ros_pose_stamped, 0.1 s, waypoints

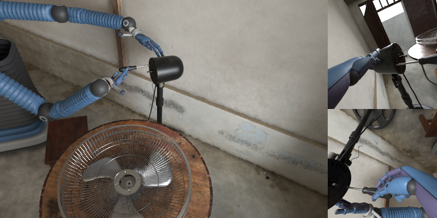R 898 -447 831, 75 63 22, -13 46 -88, 18, tips 15 26 144, 23 57 142, 7 61 142, -9 36 58. L 1039 -350 819, 4 -54 -84, -68 60 -41, 6, tips 62 -120 84, 26 -136 133, 1 -146 137, -19 -135 133. Camera 765 -1476 1616, 23 65 -73, 96 -29 5
right_pose: {position: {x: 0.8981, y: -0.4465, z: 0.8307}, orientation: {x: -0.492, y: 0.385, z: -0.163, w: 0.764}}
right_gripper: {position: 0.0182}
right_thumb: {thumb_x: 0.0153, thumb_y: 0.0258, thumb_z: 0.1444}
right_index: {index_x: 0.0234, index_y: 0.0567, index_z: 0.1418}
right_middle: {middle_x: 0.0068, middle_y: 0.0612, middle_z: 0.1424}
right_ring: {ring_x: -0.0089, ring_y: 0.0360, ring_z: 0.0578}
left_pose: {position: {x: 1.0385, y: -0.3497, z: 0.8188}, orientation: {x: 0.358, y: -0.891, z: 0.265, w: 0.087}}
left_gripper: {position: 0.0063}
left_thumb: {thumb_x: 0.0619, thumb_y: -0.1200, thumb_z: 0.0837}
left_index: {index_x: 0.0265, index_y: -0.1362, index_z: 0.1326}
left_middle: {middle_x: 0.0007, middle_y: -0.1465, middle_z: 0.1373}
left_ring: {ring_x: -0.0187, ring_y: -0.1347, ring_z: 0.1332}

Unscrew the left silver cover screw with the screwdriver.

right_pose: {position: {x: 0.8987, y: -0.4468, z: 0.8306}, orientation: {x: -0.556, y: 0.361, z: -0.196, w: 0.723}}
right_gripper: {position: 0.0037}
right_thumb: {thumb_x: 0.0164, thumb_y: 0.0415, thumb_z: 0.1438}
right_index: {index_x: 0.0223, index_y: 0.0514, index_z: 0.1398}
right_middle: {middle_x: 0.0063, middle_y: 0.0512, middle_z: 0.1378}
right_ring: {ring_x: -0.0089, ring_y: 0.0361, ring_z: 0.0578}
left_pose: {position: {x: 1.0390, y: -0.3497, z: 0.8183}, orientation: {x: 0.358, y: -0.891, z: 0.266, w: 0.087}}
left_thumb: {thumb_x: 0.0615, thumb_y: -0.1208, thumb_z: 0.0835}
left_index: {index_x: 0.0263, index_y: -0.1360, index_z: 0.1324}
left_middle: {middle_x: 0.0006, middle_y: -0.1464, middle_z: 0.1374}
left_ring: {ring_x: -0.0179, ring_y: -0.1340, ring_z: 0.1341}
